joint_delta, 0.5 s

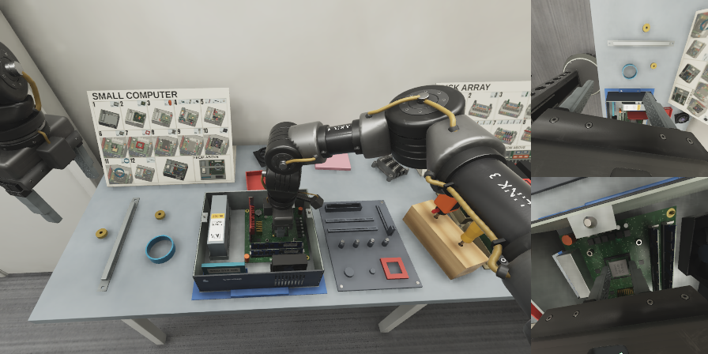R joints 87 5 -113 83 -66 0 79, 519 -64 27, 0 0 -100, -100 0 0, 33. L joints 135 44 -122 125 -73 26 -117, 430 311 306, 0 0 -100, 97 -23 0, 87. Torso joints 779. Base. Head -3 47. Camera 130 -4 649, 68 -4 -73, -5 -100 0

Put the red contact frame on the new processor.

R572528520578470541544531 L496500499502502495503500 T503 B500500500 E501500
